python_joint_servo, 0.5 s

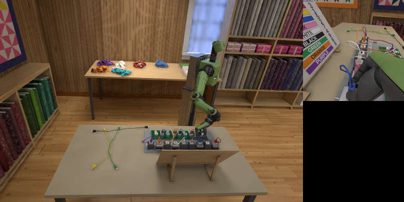R joints 30 55 56 -84 118, 430 -757 927, 34 -39 -86, -73 -68 2, 5, tips 15 33 124, 16 60 125, 7 45 63, -10 43 56. Torso joints 677. Base. Camera 862 -1809 1801, -59 66 -47, 72 69 6
arm.servo_j([0.518, 0.967, 0.970, -1.469, 2.065])
arm.gripper.move(0.005)
arm.move_thumb(0.015, 0.033, 0.124)
arm.move_index(0.016, 0.060, 0.125)
arm.move_middle(0.007, 0.045, 0.063)
arm.move_ring(-0.010, 0.043, 0.056)
torso.move(0.677)
base.move(0.000, 0.000, 0.000)

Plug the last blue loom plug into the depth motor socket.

arm.servo_j([0.493, 0.964, 1.005, -1.494, 2.079])
arm.gripper.move(0.000)
arm.move_thumb(0.016, 0.050, 0.119)
arm.move_index(0.019, 0.044, 0.119)
arm.move_middle(0.007, 0.045, 0.062)
